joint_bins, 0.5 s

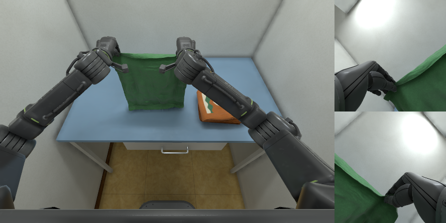R joints 52 20 -54 103 -9 -72 58, 648 -48 1159, 63 0 -77, 77 0 63, 0, tips 12 33 105, 14 43 105, 4 40 106, -10 38 102, -23 40 92. L joints 47 43 -46 110 3 -60 58, 648 194 1160, 64 0 -77, -77 -1 -64, 0, tips 12 -33 106, 17 -45 106, 4 -44 108, -10 -38 102, -24 -40 92. Torso joints 838. Base. Head 0 54. Camera 127 1 1498, 58 0 -82, 0 -100 0

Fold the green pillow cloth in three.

152 119 136 102 149 132 113 0 128 128 128 128 128 128 128 128 128 128 128 128 128 128 128 156 115 129 101 150 126 107 1 128 128 128 128 128 128 128 128 128 128 128 128 128 128 128 128 128 128 128 128 128
